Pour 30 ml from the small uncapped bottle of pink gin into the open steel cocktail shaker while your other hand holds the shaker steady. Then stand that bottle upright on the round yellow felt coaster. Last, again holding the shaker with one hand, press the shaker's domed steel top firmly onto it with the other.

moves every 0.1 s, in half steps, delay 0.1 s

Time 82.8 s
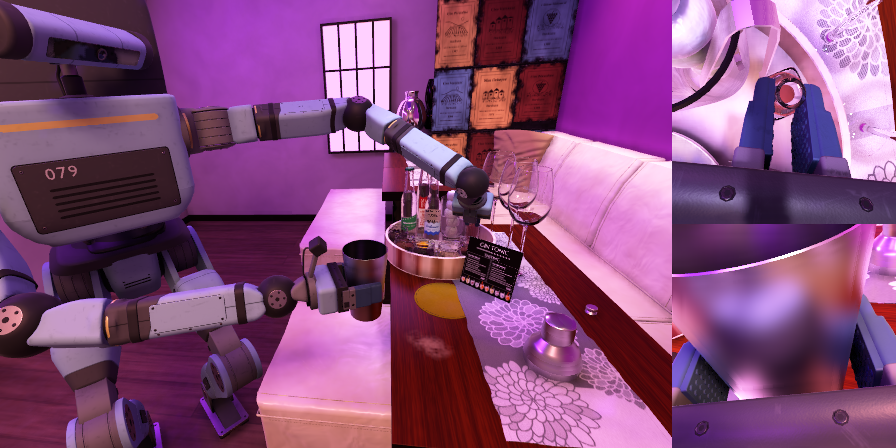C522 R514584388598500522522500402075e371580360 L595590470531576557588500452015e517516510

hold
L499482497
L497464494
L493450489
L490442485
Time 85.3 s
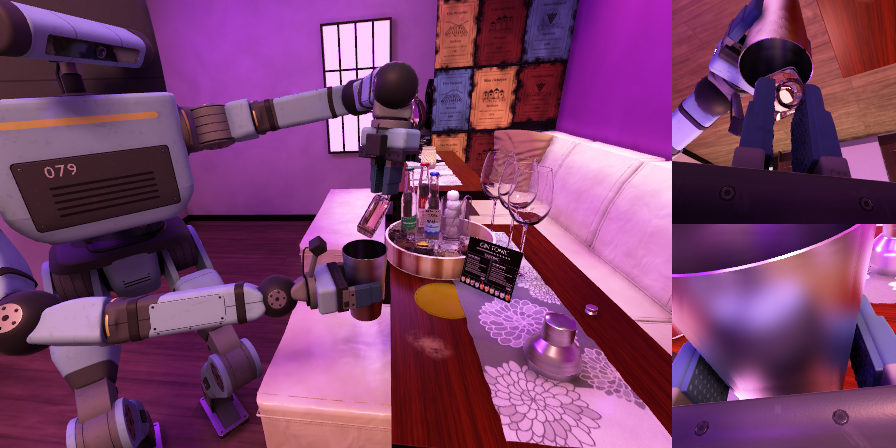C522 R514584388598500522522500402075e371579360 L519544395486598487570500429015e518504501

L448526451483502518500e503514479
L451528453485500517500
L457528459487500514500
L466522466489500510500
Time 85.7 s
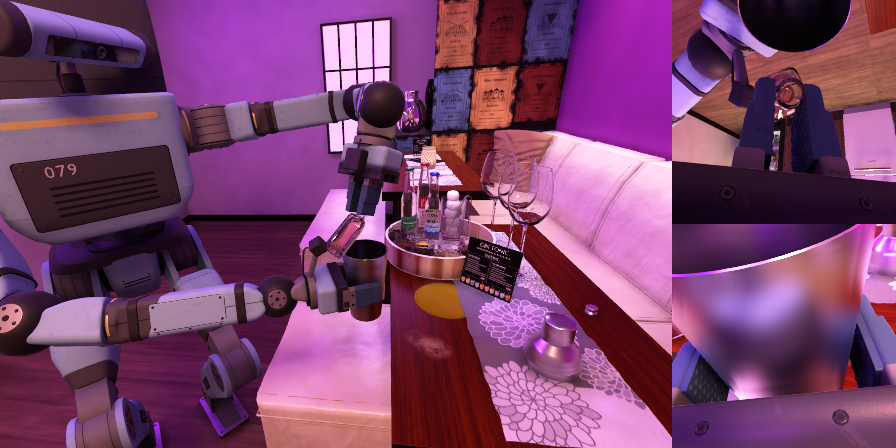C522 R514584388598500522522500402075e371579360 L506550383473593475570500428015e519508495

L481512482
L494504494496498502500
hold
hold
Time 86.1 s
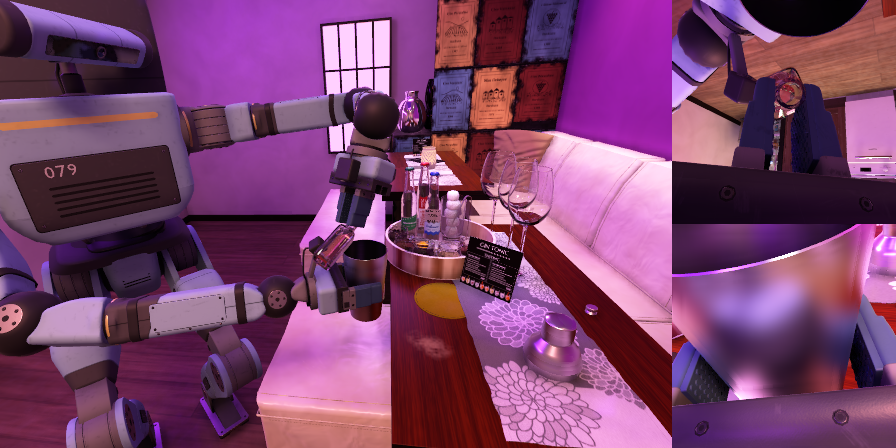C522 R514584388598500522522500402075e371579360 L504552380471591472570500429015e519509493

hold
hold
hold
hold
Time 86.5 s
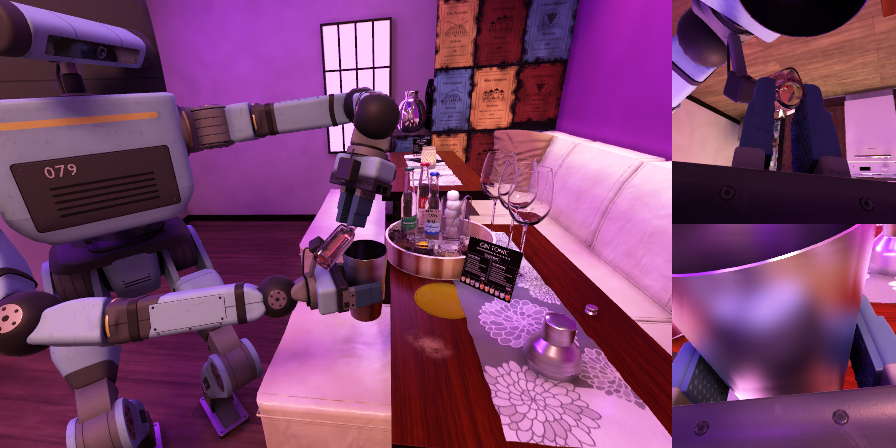C522 R514584388598500522522500402075e371579360 L504552380471591471570500429015e519509494

hold
hold
hold
hold
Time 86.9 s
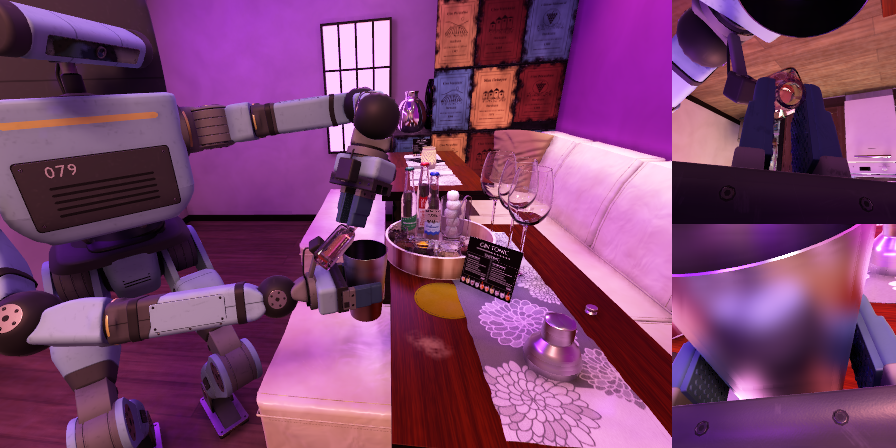C522 R514584388598500522522500402075e371579360 L504552380471591471570500429015e519509494

hold
L500512500484502516500
L500522500469502533500
L504522505465500535500e498542547
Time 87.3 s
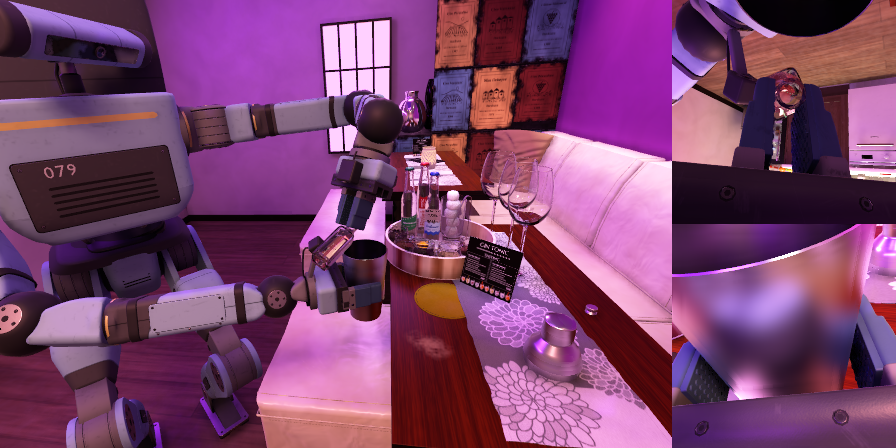C522 R514584388598500522522500402075e371579360 L504554380464586465569500428015e519511495

L504514505471498530500e497530537
L501506503482498519500
L500504500489500510500
L500502500494500506500
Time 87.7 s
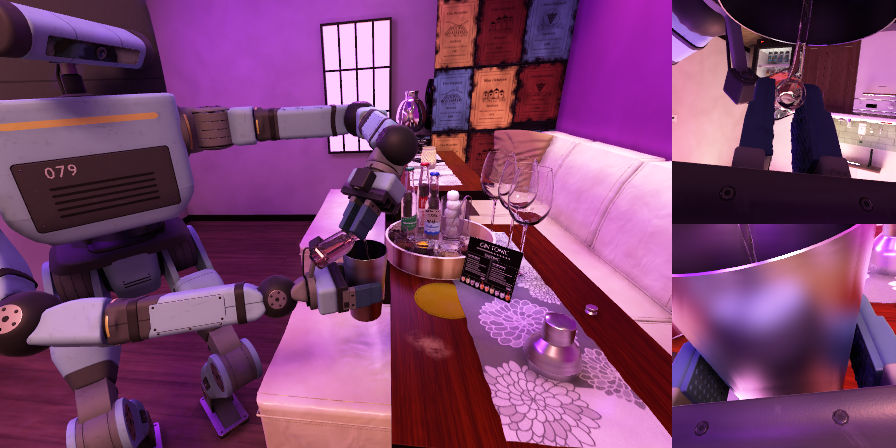C522 R514584388598500522522500402075e371579360 L504557381449570450570500428015e518519503

L502502501495500504500
L500500500495500504500
L500500500497500505500
L502500501497500505500
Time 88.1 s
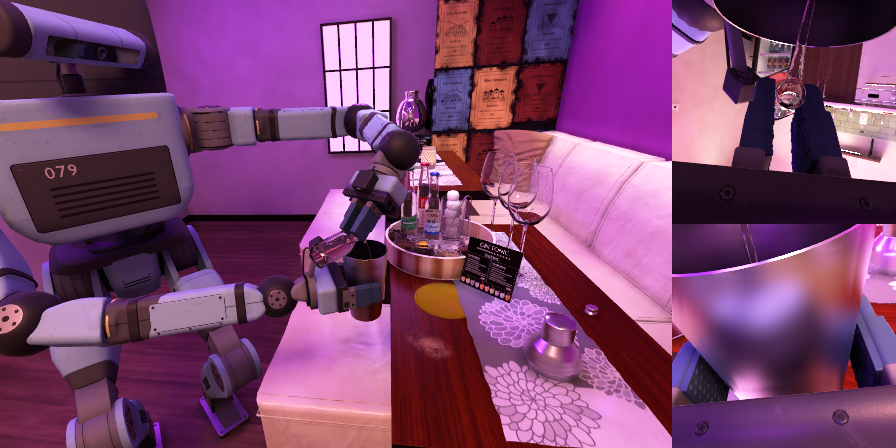C522 R514584388598500522522500402075e371579360 L505557381446566448570500428015e518521504

L501500503495500504500
L499500502495500504500
L500500500495500504500
L500500500495500504500
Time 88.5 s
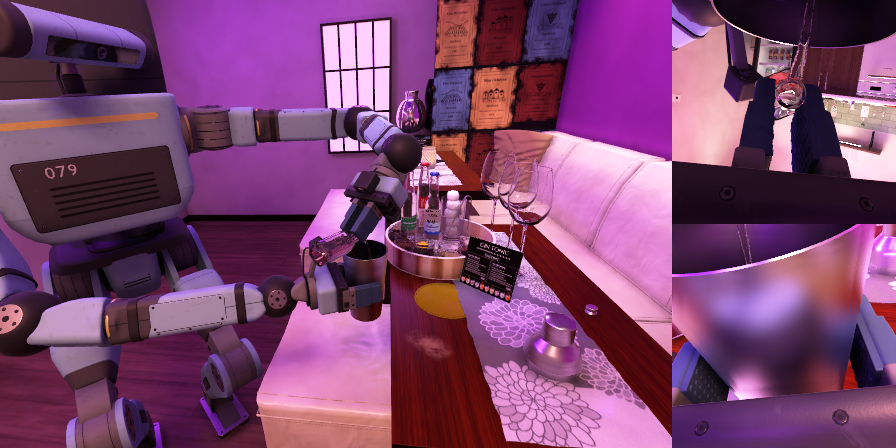C522 R514584388598500522522500402075e371579360 L505557381444563446570500428015e518522505

L500498500495500504500
L500498500495500504500
hold
L499500502498500503500
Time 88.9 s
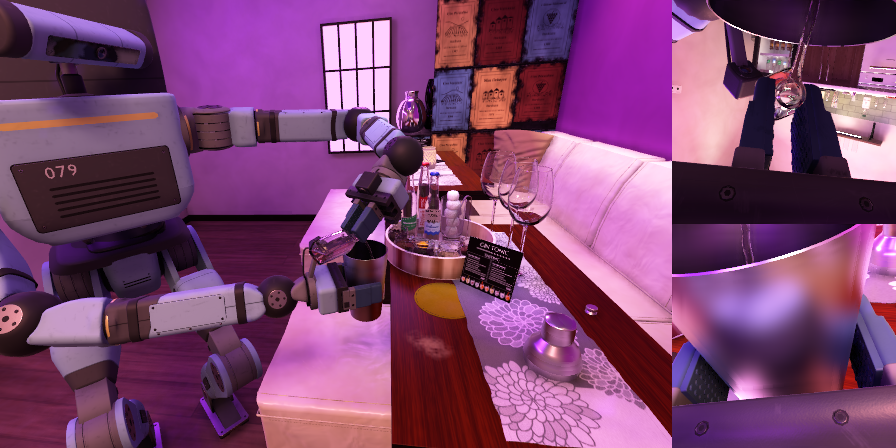C522 R514584388598500522522500402075e371579360 L505557381443560444570500428015e518523506

hold
hold
L500500500
hold
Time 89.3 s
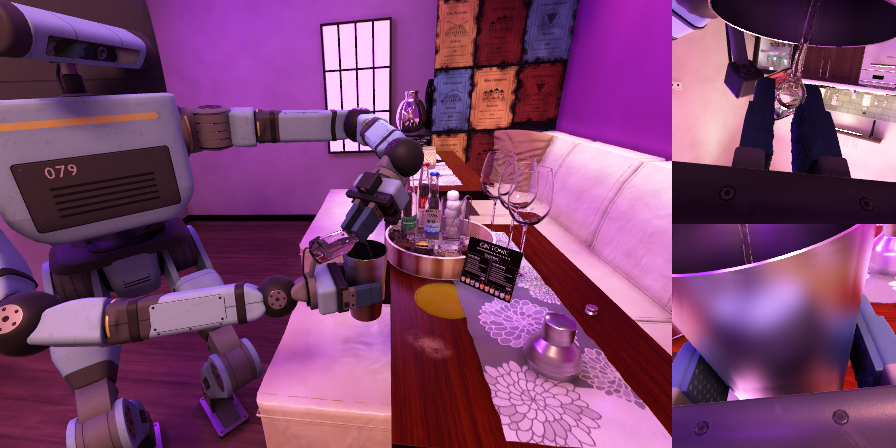C522 R514584388598500522522500402075e371579360 L505557381442559443570500428015e518523506

hold
hold
hold
hold
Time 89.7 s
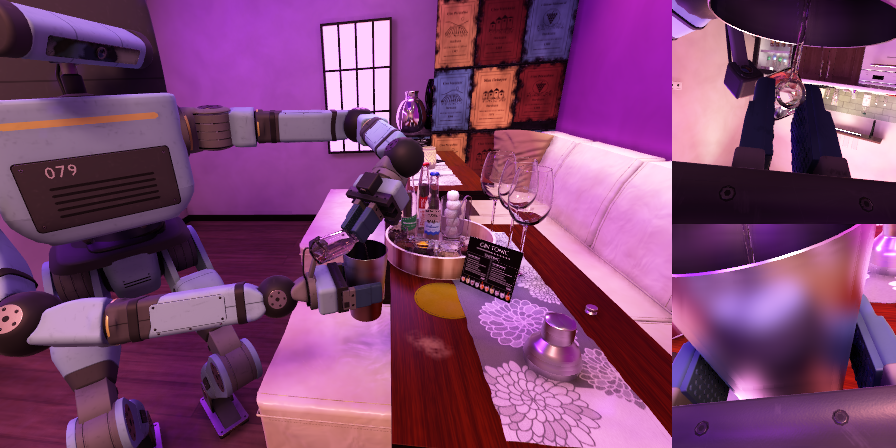C522 R514584388598500522522500402075e371579360 L505557381442559443570500428015e518523506

hold
hold
hold
hold
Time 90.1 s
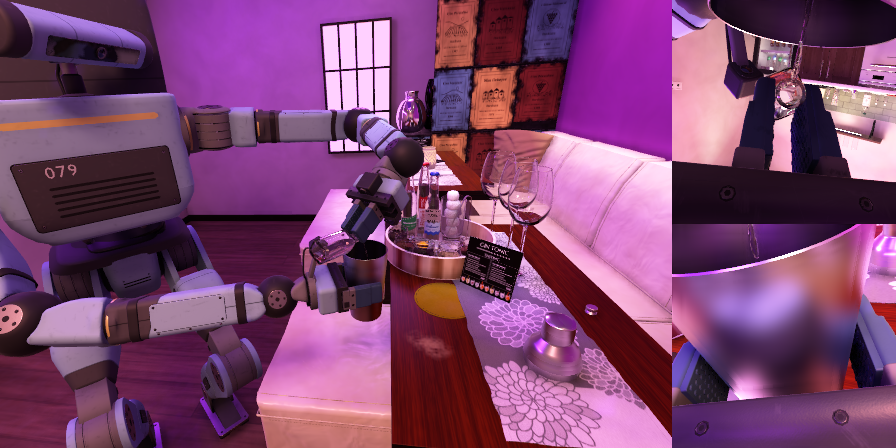C522 R514584388598500522522500402075e371579360 L505557381442559443570500428015e518523506

L500498500502500497500
L497494498518500481500
L495488497537500464500
L496474495548500449500e505430440
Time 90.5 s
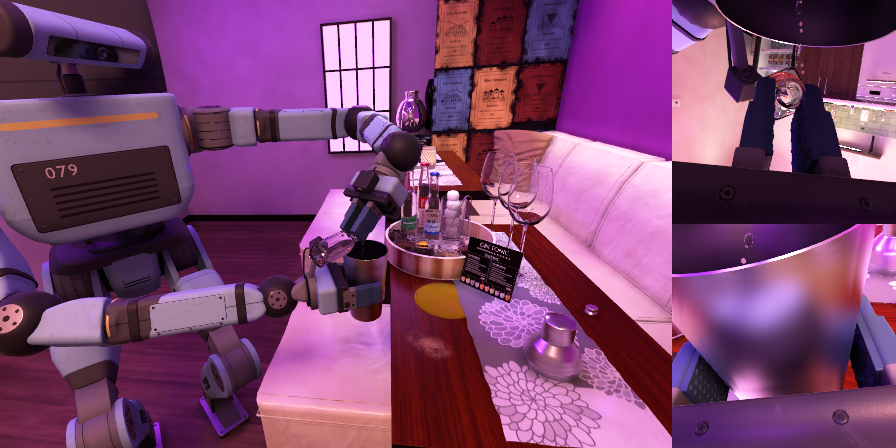C522 R515585388598500522522500402075e371579360 L504557381448569450570500428015e518521504

L502462501553500445500e502422434
L531456527541500457500e498440468
L560458556527500469500e495460516
R501500503 L580462577523500476500
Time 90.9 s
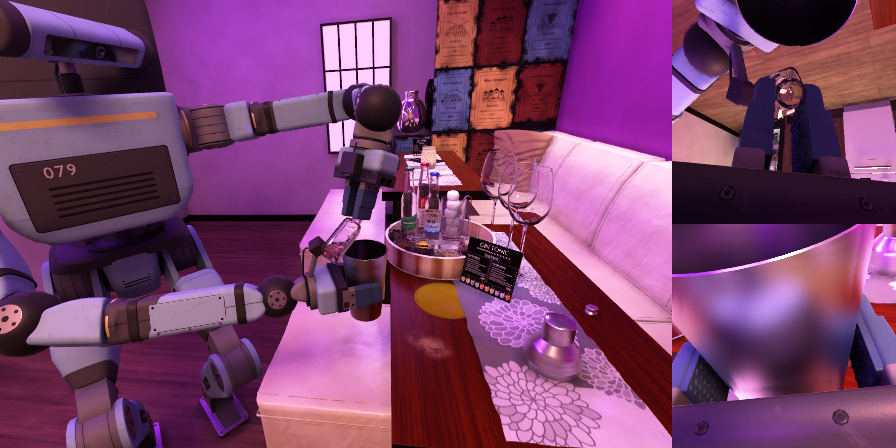C522 R514584388598500522522500402075e371579360 L509549385477595478570500428015e518507495

L586468578526498476500
L587498565534496469500
R498500499 L589534550540494463500e499486486
R499500497 L585562533541494461500e502492462
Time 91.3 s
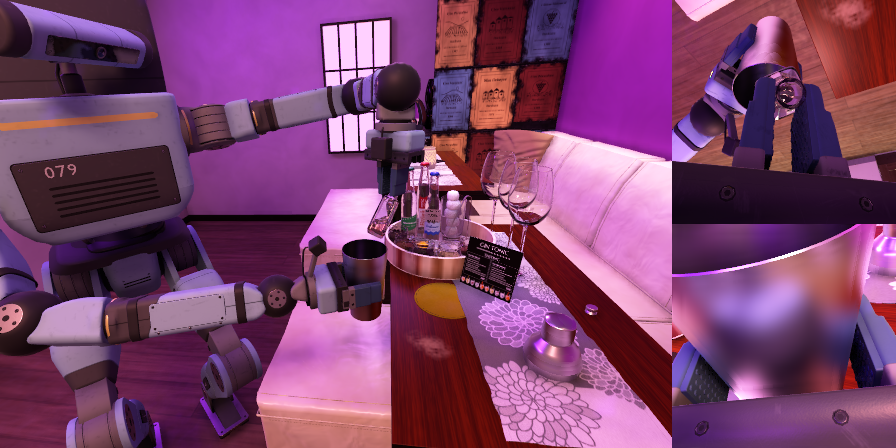C522 R514584388598500522522500402075e371579360 L530548401502600504572501431015e518502499

L576576521541494461500e502500448
R500498500 L572584516543492462500e501504438
L570584515541492461500
L565582515537494464500
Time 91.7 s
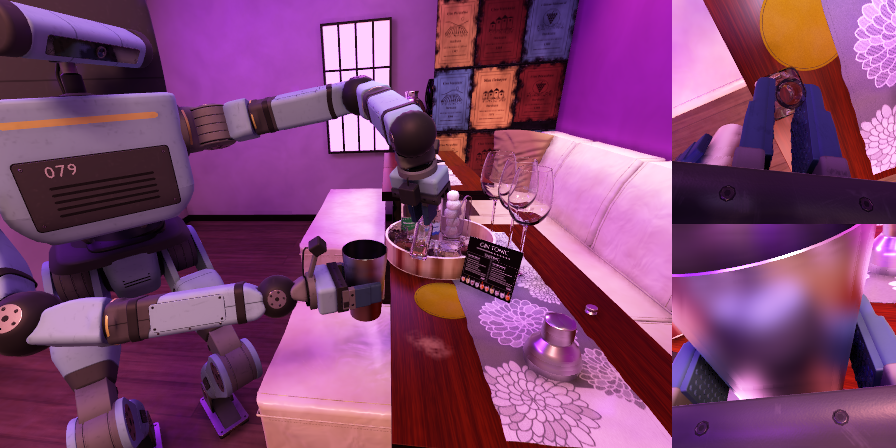C522 R514584388598500522522500402075e371579360 L544563405525592532576502435015e518503490

L556580512533494471500
L533574507521496480500
L512562503510500492500
L503534502
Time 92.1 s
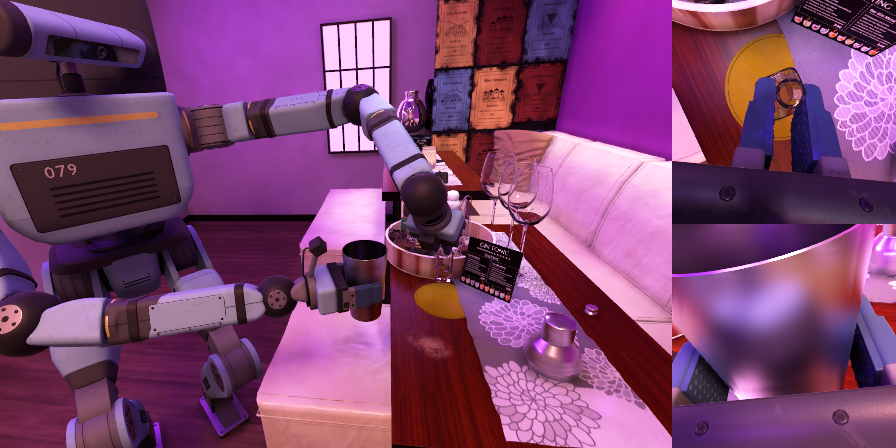C522 R514584388598500522522500402075e371579360 L554580407539577550578500438015e518508477

L500510500500500500500
hold
hold
hold
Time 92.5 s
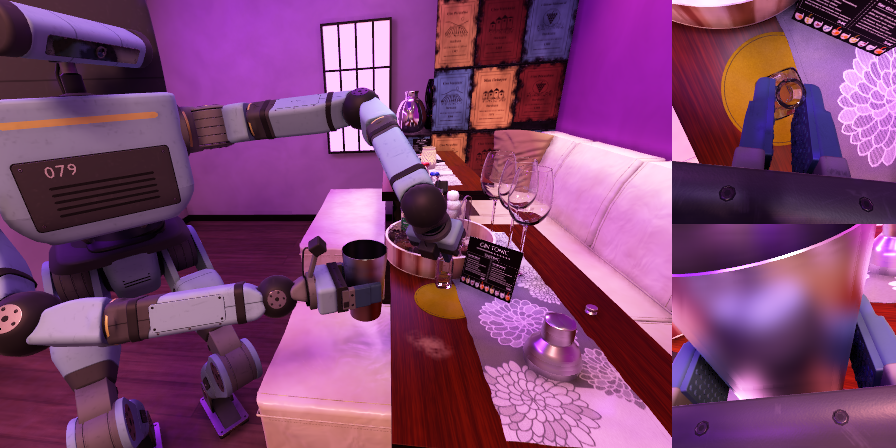C522 R514584388598500522522500402075e371579360 L554582407540577550578501438015e518510475

hold
L502512501e499496495
L503526502e499504490
L503534502
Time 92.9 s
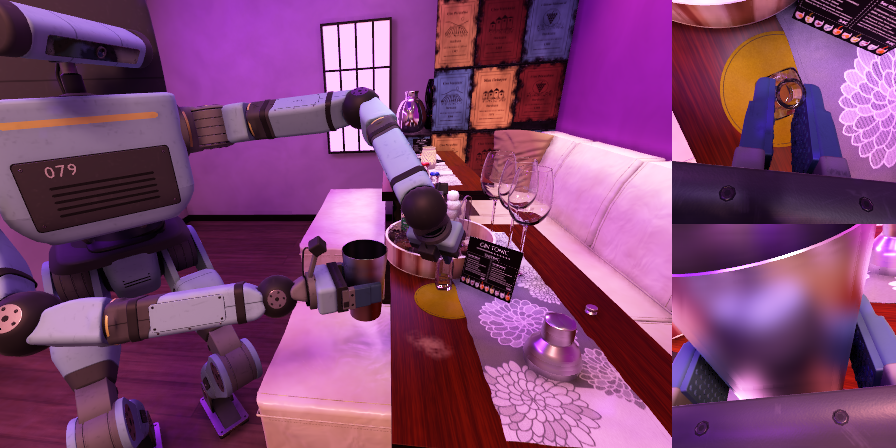C522 R514584388598500522522500402075e371579360 L555584407540577550578501438015e518510475

L503534502
L502524501
L500516500
L500510500
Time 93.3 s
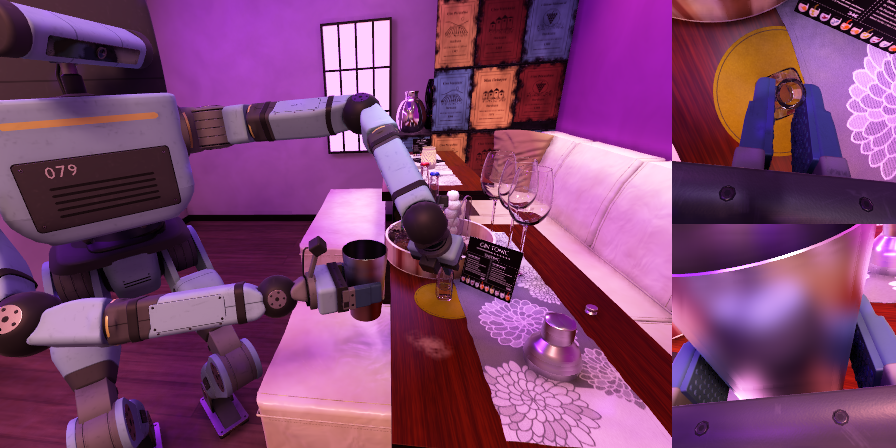C522 R514584388598500522522500402075e371579360 L555591408539577550578501438015e518513473

L500508500500500500525
hold
hold
hold
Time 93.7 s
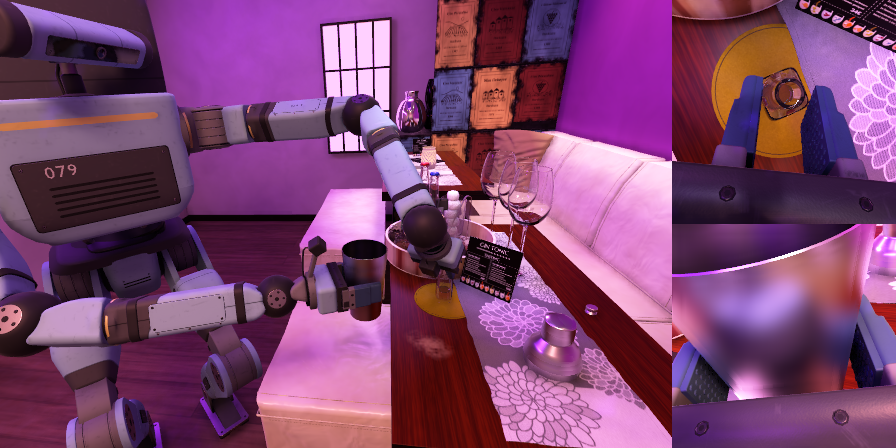C522 R514584388598500522522500402075e371579360 L555592408540577551578501438039e517514473

hold
hold
L492478493
L488456484500502500534
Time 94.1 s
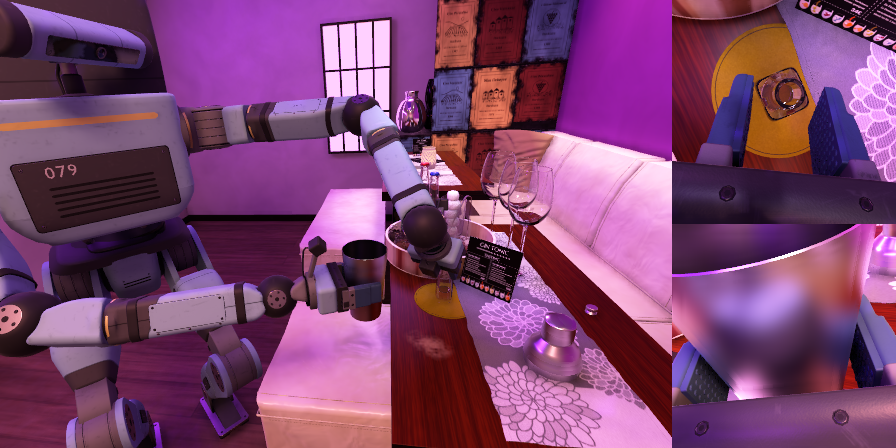C522 R514584388598500522522500402075e371579360 L555592408539577551578501438040e517514473

L490442473500506500500
L499440462499512502500
L526454443498528503500e493476473
L551474428499544506500e490484462
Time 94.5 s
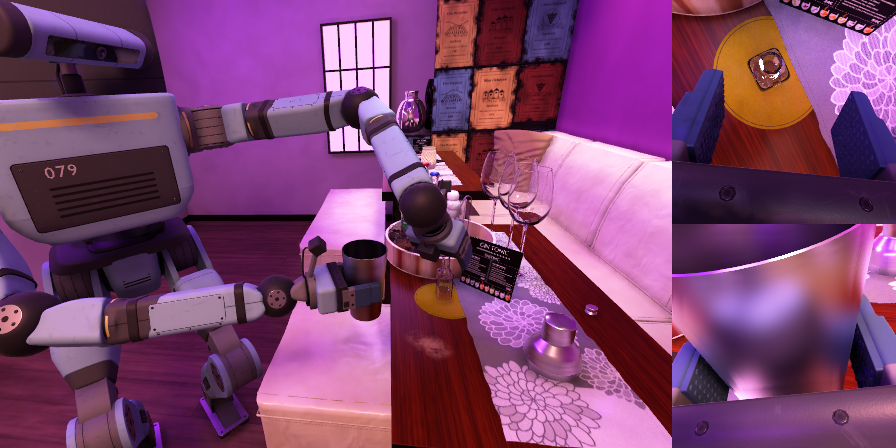C522 R514584388598500522522500402075e371579360 L555579400543578547573501432074e517510472

L562486421498552508500e491500460
L566492423495554509500e492508465
L565494424495554509500e491508464
L564494422496556507500e489514459
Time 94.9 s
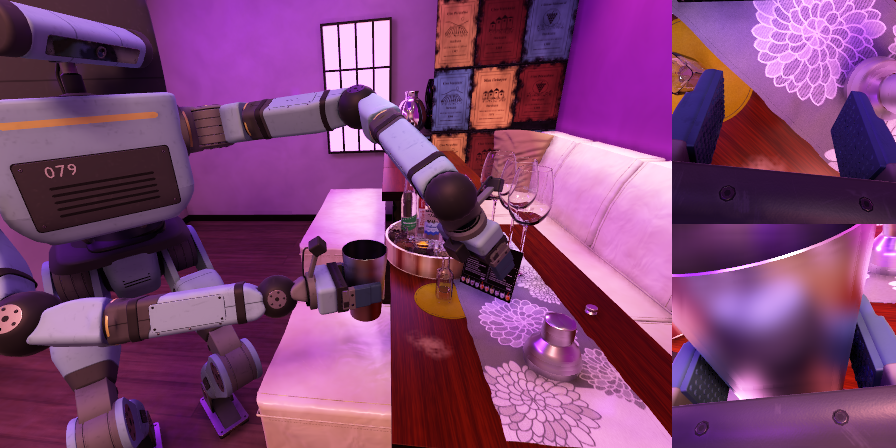C522 R514584388598500522522500402075e371579360 L568576384552582526542503409074e515509463

L564494419496556507500e486520457
L563496423496554507500e483526450
L559502426496552507500e478536439
R500500500 L554510432496548507500e469546433
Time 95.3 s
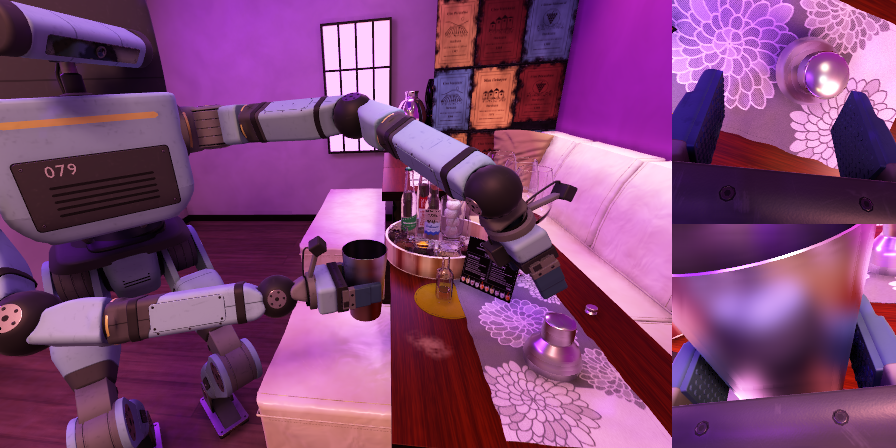C522 R514584388598500522522500402075e371579360 L584575364552586500497502400074e510515449

L535530456496532502500e475544444
L517544480497514501500
L506530494
L503512499
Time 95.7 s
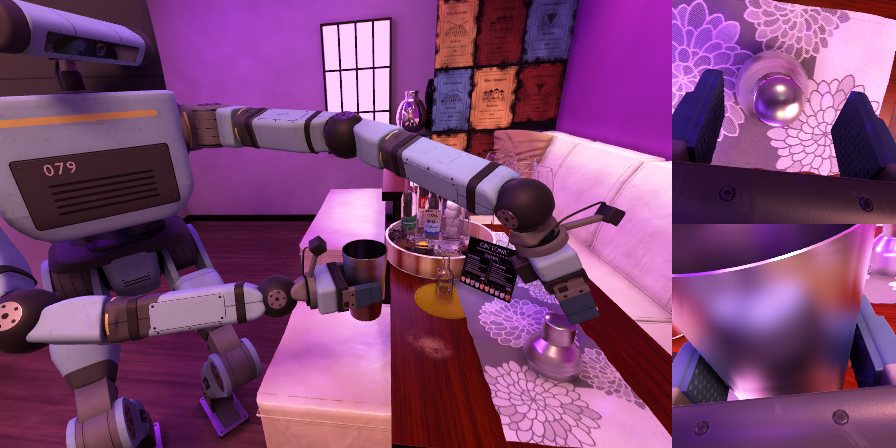C522 R514584388598500522522500402075e371578360 L589582358549587492482500402074e506522440

hold
hold
L501516498
L502530497
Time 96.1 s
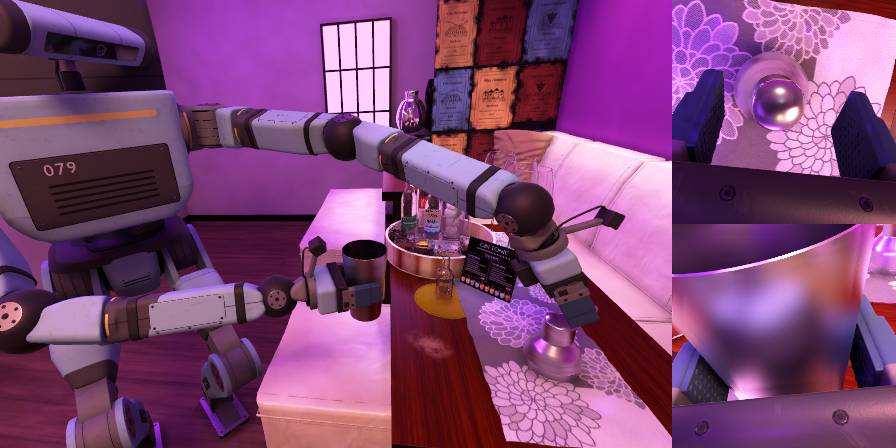C522 R514584388598500522522500402075e371578360 L589582358549587491482500402074e506523440

L502534497
L503532499
L500530500
L500528500
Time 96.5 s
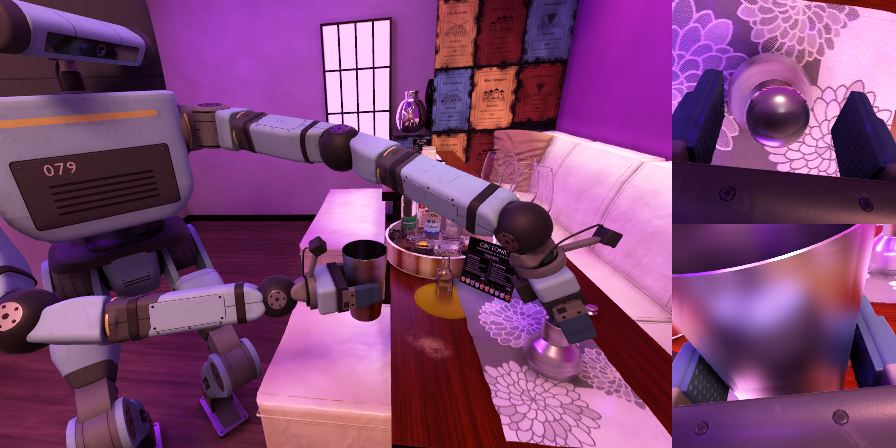C522 R514584388598500522522500402075e371578360 L589590358549587491482500402074e503528436

L500524500
L498518499500502500500
L500510500
hold
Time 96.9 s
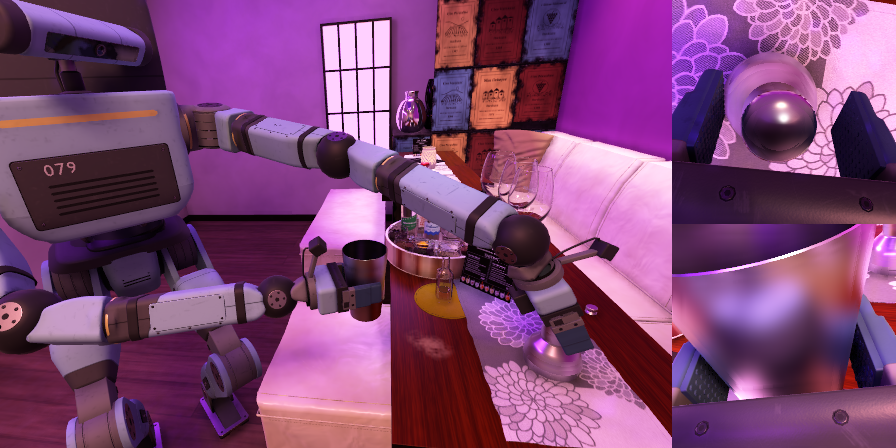C522 R514584388598500522522500402075e371578360 L589595358549587491481500402074e501532434

hold
L499498502500500500460
L499498502500500500460
L500500500500500500460
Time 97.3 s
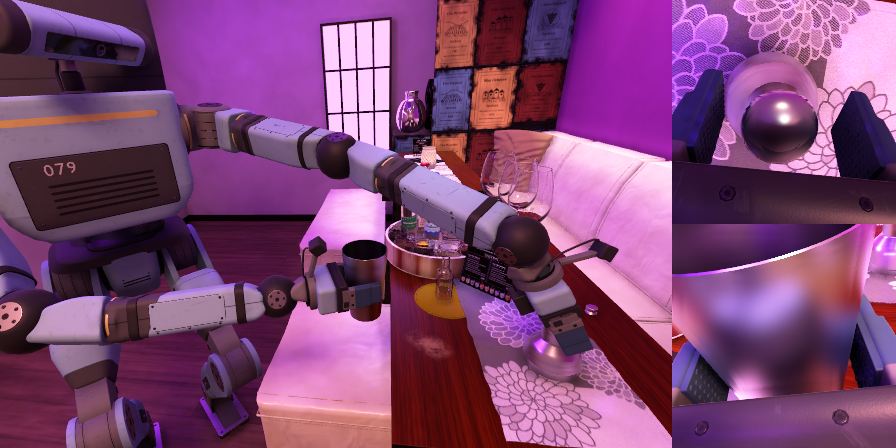C522 R514584388598500522522500402075e371578360 L589595358549587491481500402064e501532434

L500500500500500500460
L500502500500500500490
L500502500500500500490
L500502500500500500490
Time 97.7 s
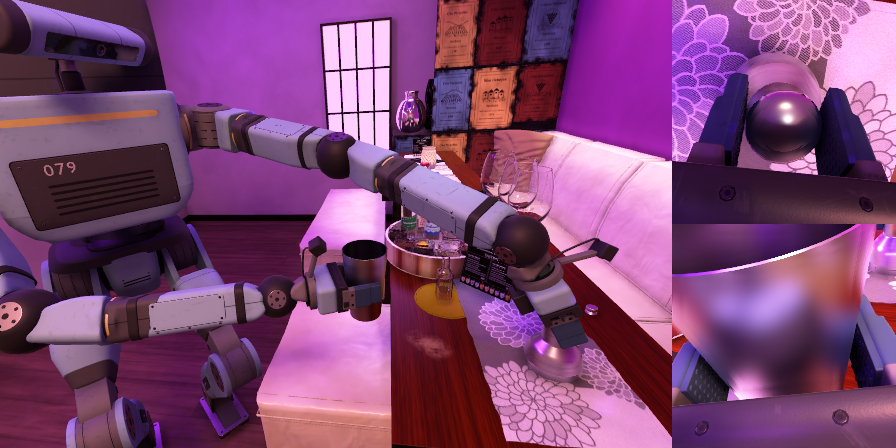C522 R514584388598500522522500402075e371578360 L589595358549587491481500402046e501532434

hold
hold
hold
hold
